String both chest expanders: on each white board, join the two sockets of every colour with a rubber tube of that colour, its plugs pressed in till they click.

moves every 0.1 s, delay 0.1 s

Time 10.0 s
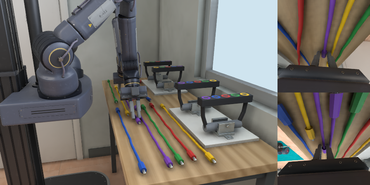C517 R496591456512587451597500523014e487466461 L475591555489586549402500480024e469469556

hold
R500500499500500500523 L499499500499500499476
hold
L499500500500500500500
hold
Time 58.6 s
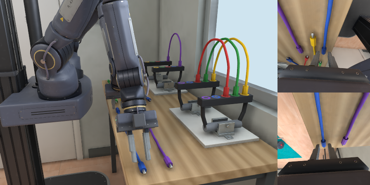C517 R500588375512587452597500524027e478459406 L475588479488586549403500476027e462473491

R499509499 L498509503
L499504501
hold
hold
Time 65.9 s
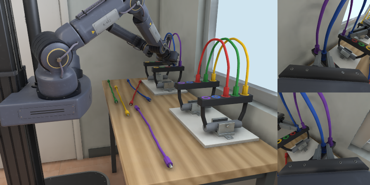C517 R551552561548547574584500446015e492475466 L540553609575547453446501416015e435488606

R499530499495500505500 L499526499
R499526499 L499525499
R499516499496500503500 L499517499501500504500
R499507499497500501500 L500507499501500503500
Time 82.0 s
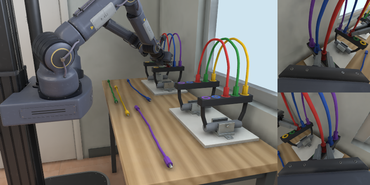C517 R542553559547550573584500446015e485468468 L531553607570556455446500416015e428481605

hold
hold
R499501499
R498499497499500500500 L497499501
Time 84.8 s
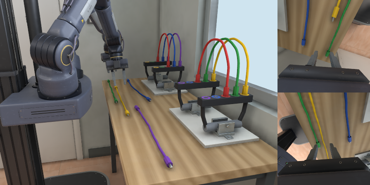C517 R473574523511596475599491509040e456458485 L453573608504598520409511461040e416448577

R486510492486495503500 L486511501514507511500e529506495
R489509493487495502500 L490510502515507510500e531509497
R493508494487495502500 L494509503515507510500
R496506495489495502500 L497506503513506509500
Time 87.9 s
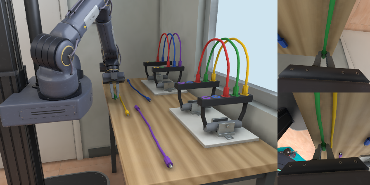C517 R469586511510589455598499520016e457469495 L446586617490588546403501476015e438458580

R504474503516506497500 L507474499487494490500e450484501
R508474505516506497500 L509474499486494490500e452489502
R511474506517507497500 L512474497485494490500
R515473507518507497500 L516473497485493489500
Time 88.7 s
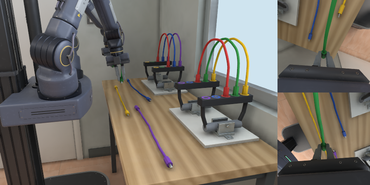C517 R479564517515599501599485496016e455447467 L457564617512599507412514454015e409448578

R527478515518507497500 L532477497485494488500
R530480517518507497500 L534479497485493489500
R532481517518507497500 L536480496485493489500
R534481519519507496500 L539481496485493489500
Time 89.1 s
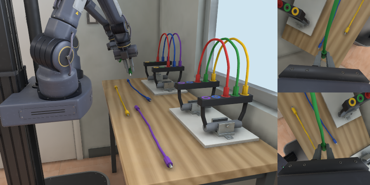C517 R490555524520595524597484482016e457444458 L470554616528595487420516443015e408450581

R536482521519507496500 L541482496485493489500
R537483523519507497500 L543484495485493489500
R538485524519507497500 L545485494485492489500
R538487525518507497500 L546487492485493489500
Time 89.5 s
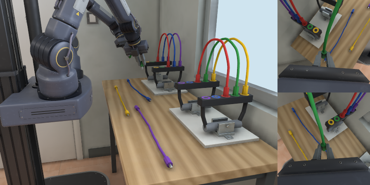C517 R506547533528584546594486468016e462445454 L488547615545585471429514431015e411455588

R537489527518507497500 L545489491485493489500
R535491528518507497500 L544491490485493489500
R533493528518507496500 L542492488486493489500
R529495529517507496500 L539494485486493490500
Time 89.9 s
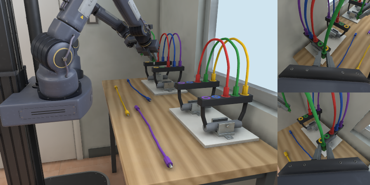C517 R522543545537568563589493455016e470451457 L507543611560569459438507422015e417463595

R523497529516506497500 L534497483487493490500
R515498523513505498500 L524499485490495492500
R506499510 L510499492
hold
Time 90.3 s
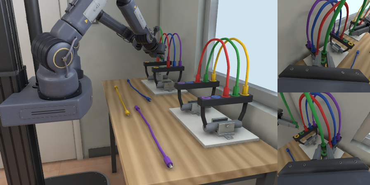C517 R533542557546551573585500447016e475458466 L522542605572551454446500416015e420471601

R498499498 L498498498500500500500
hold
L499500499
R499506500 L499506499
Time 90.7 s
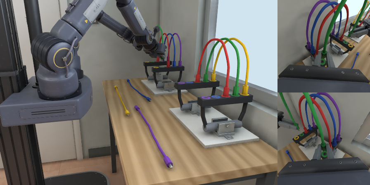C517 R533542557547550573584500446016e475458466 L522541605573550453447499416015e420471601

R499514500 L499515499501500500500
R500517500 L500518499
R500514499 L500515499
R499511498 L499512498
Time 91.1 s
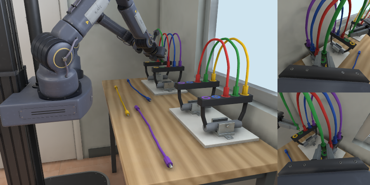C517 R533547557547550573584500446016e476460469 L522547605573551454446500416015e421474603

R498511498 L498511498500500501500
R499515499499500501500 L499514498
R499522499498500502500 L499522499501500502500
R499525499497500503500 L499525499501500503500
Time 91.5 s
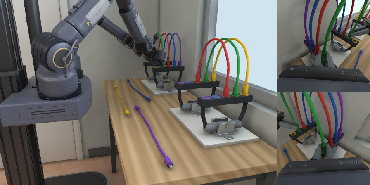C517 R533551557547550573584500446016e478463471 L522552605573551454447500415015e421477604

R499529499 L499526499501500504500
R499527499496500504500 L498527499502501505500
hold
R499519499496500504500 L499520499501501505500
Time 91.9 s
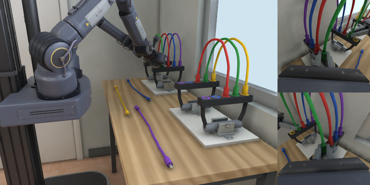C517 R533553557547548574584500446016e480465472 L522553605574549454447501415015e422479606

R499510499497499503500 L499510498501500504500
R499503499497499502500 L499504498501500503500
R500498499498500501500 L499499498
R500497499 L499497498
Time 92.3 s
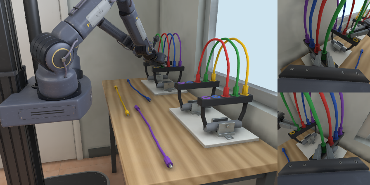C517 R533553557547549574584500446016e479465471 L522553605573550454447500415015e421479605

hold
hold
R499497499500500500512 L499497498500500500512
hold
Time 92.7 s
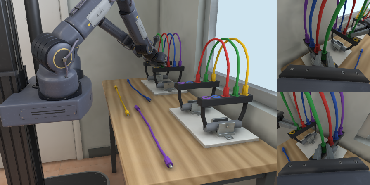C517 R533553557546550573584500446015e478464471 L522553605573551454447500415015e421477604

hold
hold
R499497499
hold
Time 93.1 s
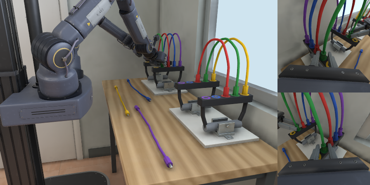C517 R533552557547550573584500446027e478463471 L522552605573551454447500415027e421477604

R499499497 L497500501
R495495491 L491495504
R491492486498499500513 L487491506502501501513
R490494486494497501500 L487493505507504505500
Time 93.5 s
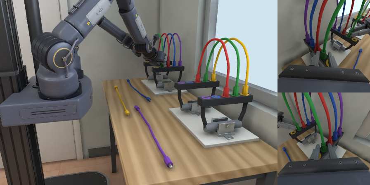C517 R532551555546550573584500446027e478462470 L520551606572551454447500415027e420476604

R491499488489496502500 L488499502512506509500
R492502486487495502500 L488502498515507510500
R490502484486494502500 L486503496515507510500
R487503480486494502500 L484504493515507511500
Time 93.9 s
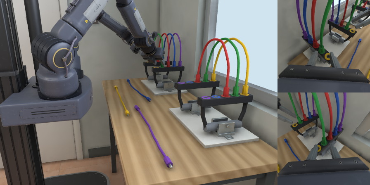C517 R528551550540562567588494452040e476458465 L515551607561567459439507421040e421469599

R485504478486495502500 L482505491515507511500
R484506475486495502500 L480506489515507510500
R482507472485494503500 L478506487515507510500
R481508469485494503500 L477507484515507511500
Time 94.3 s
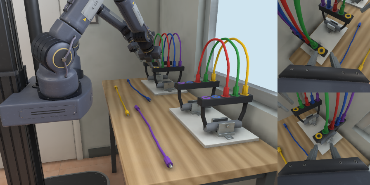C517 R522553540533576555592488462040e474454460 L507554603546583470430514430040e423461592

R479510467484494503500 L476509482515507511500
R477511465483493503500 L474511480516508511500
R476511463484493503500 L472511479515507511500
R475513460484493503500 L472511477515507511500
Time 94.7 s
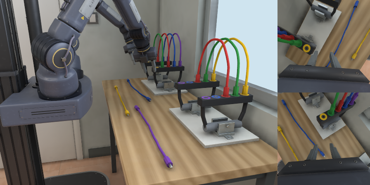C517 R513557526525589538595485474040e471451455 L497558596529595486420516442040e423453583

R474514459482493502500 L471513476515507511500
R474515458482493503500 L471514474515507510500
R474515458482493503500 L470515474514507510500
R475516458482493503500 L472515475514507510500
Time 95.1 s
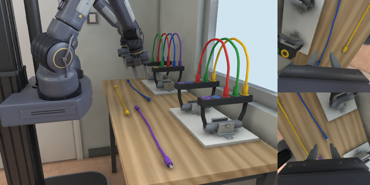C517 R502564509518597517598484488040e468448453 L485564586514599505412515454040e424448574

R476516461482493503500 L473515476514506510500
R478516462482493503500 L475514477513506510500
R479515464482493503500 L477514479512506509500
R481514468482493503500 L479514481512505508500
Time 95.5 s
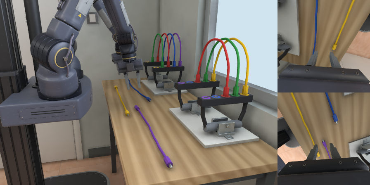C517 R492571492513599492599487503040e466448456 L474570576502597524407510465040e432446565

R483514472482494503500 L481514483511505508500
R487513476482493502500 L484513486511505508500
R489513479481493503500 L487513490511505507500
R492511485482493503500 L491511493510504507500
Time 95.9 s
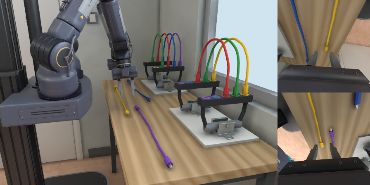C517 R486576482511595470599493514040e466451465 L467576570494592538404505473040e445448555

R495509490484494502500 L494510496508504506500
R497505495491496501500 L497505498
hold
L499499499500500500500
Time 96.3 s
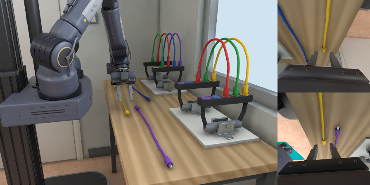C517 R484580478511587451597500524040e467458476 L464580568490587549402500479040e455453547

hold
R501503496501501500487 L499503503501500500487
R503512486501502500500 L496513513501500501500
R504521479500502500500 L495521520
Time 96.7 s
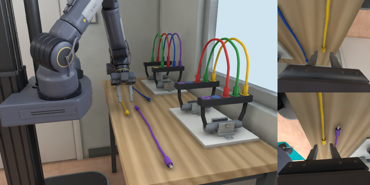C517 R484581477511587452597500523040e467458476 L464581569490586549402500479040e455453547

R504525482 L496524518
R502522489500501499500 L497521511
R500514495 L498514504
R499507498 L499507500
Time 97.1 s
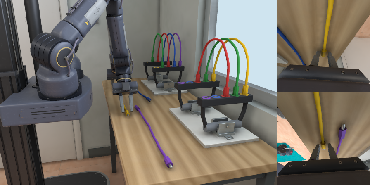C517 R486591470510587451598500521027e471463479 L463591576489586549402499479027e464461548

hold
hold
R500500499501500500473 L499500499500500500473
hold
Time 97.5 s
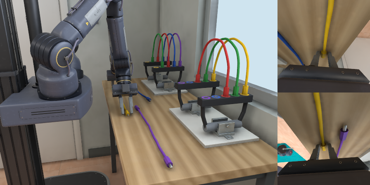C517 R486592470511587451598500521027e472465481 L463592576489586550402500479027e466463547

R499500499500500500500
hold
hold
hold
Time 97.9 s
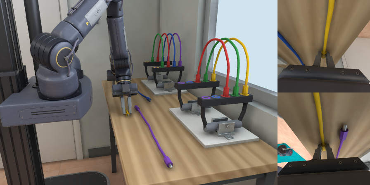C517 R486592470510587452598500521016e472465481 L463592576489586550402500479015e466463547

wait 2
R499492500 L499493500
R499483500 L499484500498499499500
R499474501503501499500 L499475500493497495500
R500471504507503499500 L499471502489494492500
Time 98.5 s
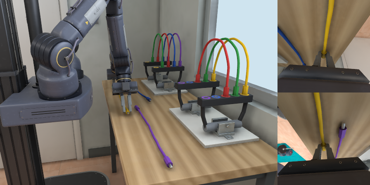C517 R486590470511587452598500521015e471462478 L463590576489586549402500479015e462460549

R502469508509503499500 L502470504486493490500
R503469510509503499500 L504470505485493489500
R505471514510504498500 L506471507485493489500
R506472517510504498500 L508473509485493490500
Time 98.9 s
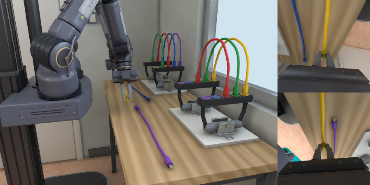C517 R487576473510592462599496517015e467451464 L464576578498595530406508468015e438447562

R508473520511504498500 L511474510485493490500
R510474523512505498500 L512474512485494489500
R512476526512505498500 L514475513485494489500
R513476529513505498500 L516476515485493489500
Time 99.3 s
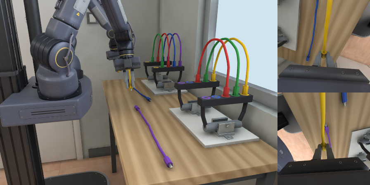C517 R490564482511596476599491509015e463445453 L468565583511599509411514456015e417443568

R515477532514505498500 L519477516484493489500
R516479535515505497500 L521478516485493489500
R517480538516506497500 L523479517485493489500
R518481540517507497500 L524480518485493489500
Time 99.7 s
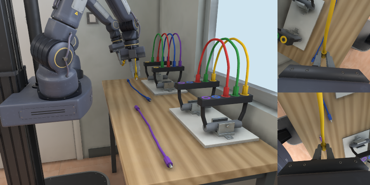C517 R497554496514599495599486499015e462444447 L476555590526596489419516444015e411444571

R519483541518507497500 L525482518485494489500
R520485543519507497500 L526484517485493489500
R519488541519507497500 L525486515486493490500
R518489540518507496500 L524488514488494490500
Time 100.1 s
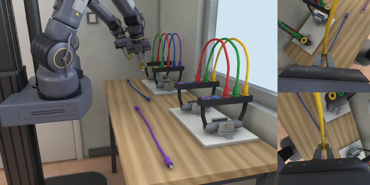C517 R504548511518597515598484487015e463445447 L486549597540588474426514434015e413448577

R517490538518507496500 L523490512489495491500
R517492537519507497500 L523491510489495492500
R517494534519507497500 L523492508490495492500
R515495533519507496500 L521493505490495493500
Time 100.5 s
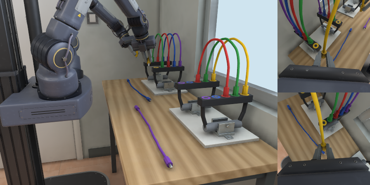C517 R513544531526587541594486470015e466447451 L497544604555574462435510425015e417454585

R513495531519507496500 L519495503491495493500
R512496528518507497500 L518497501491495493500
R511497526518507497500 L517497498492496494500
R510498523518507496500 L515498496493496495500
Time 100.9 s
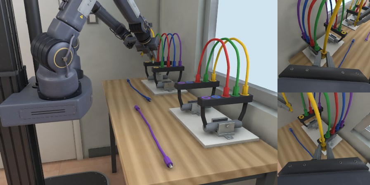C517 R520542545535572560590491457016e468450457 L506542606565562456441505419015e420459590

R508499521519507496500 L514498492493497495500
R506500518518506497500 L512499491493497495500
R503500510511504498500 L507500494496498497500
R501499502
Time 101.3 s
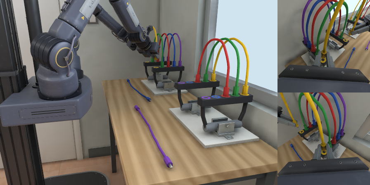C517 R524542554545553572585499447016e468453467 L513542604572552453445500416015e421462593

hold
hold
R499508500500500499500 L500508498
R499515500 L500516498499500500500
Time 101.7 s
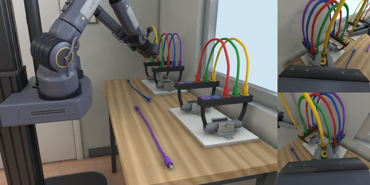C517 R524542555547550573584500446016e468454468 L513542603572551453446500416015e422463594

R499516499500500499500 L499517499
R499513498 L499513499
R499512499 L499511498
R499512499499500500500 L499512498501500501500
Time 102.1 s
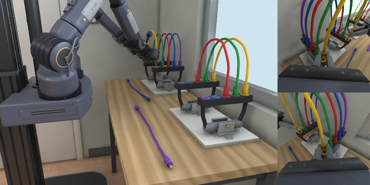C517 R524548555547549573584499446016e470457472 L514549603572550453446499416015e423466597

R499517499499500501500 L499517499501500502500
R499523498498500503500 L499522499501500503500
R499525498 L498524499501500503500
R499527499496500504500 L498524499501500504500
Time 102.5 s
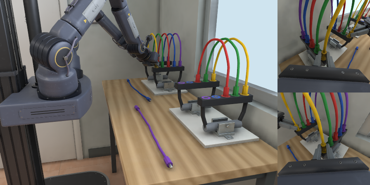C517 R524552555547549573584499446015e472460474 L514552603573551453446500416015e424469599

R499525499 L498526499
R499524499 L498524499
R499516499496499503500 L499516499501500505500
R499506499497499502500 L499507498501500504500
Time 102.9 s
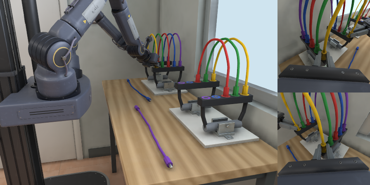C517 R524553555548548574584500446015e473461475 L514553603574549453446500416015e425471600

R499501499497500501500 L499501498500500503500
R499497499498500501500 L499497498
R499496499 L499496498
hold
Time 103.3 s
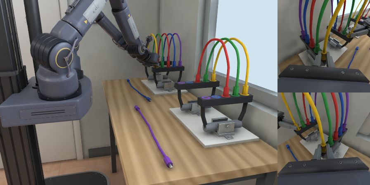C517 R524553555547549573584499446015e472460474 L514553603573550453446499416015e424469598

R499496499500500499500
hold
R499498498500500500500 L499498498
hold
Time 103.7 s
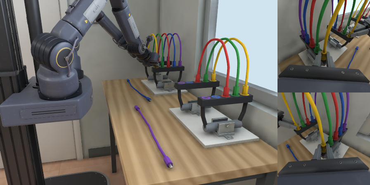C517 R524553555547550573584499446015e471460474 L514553603572551454446499416015e424469598

hold
hold
R498498498501500500512 L498498498500500500512
hold
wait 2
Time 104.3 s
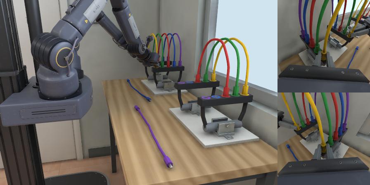C517 R524553555547550573584500446015e472460474 L514553603572552454447499415015e424468598

hold
L499501500
hold
R497496494500500499500 L495495503500500499500
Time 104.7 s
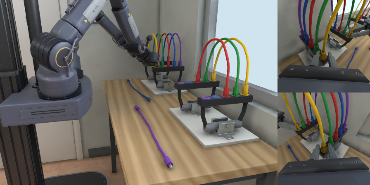C517 R524552555547550573584500446027e472459474 L513553603572551454446499416027e424468598

R493490488499500499513 L487490506500501499513
R491491486494497500500 L474487507505503503500
R492497488488494502500 L462489506510505507500
R493501489484493502500 L459490504513506509500
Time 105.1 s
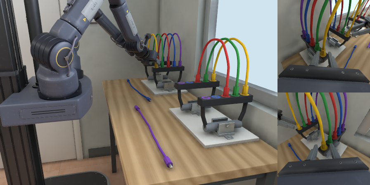C517 R522550552546552572585497448040e469456470 L508550605571553454445500417028e421465596

R493502489483493502500 L460492504514507510500
R492505489483492502500 L464493503514507509500
R493506487483492502500 L466494502514507510500
R492508487483492501500 L471495501514507510500
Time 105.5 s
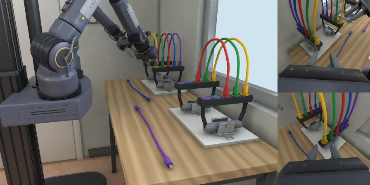C517 R519551548538567563590490457040e470453465 L493547607560569459438507422040e415455587

R492508487483493501500 L474497501515507510500
R492509487483493502500 L478499501514507509500
R492511486483492502500 L481500500514507510500
R493512486483492502500 L484502499514507510500
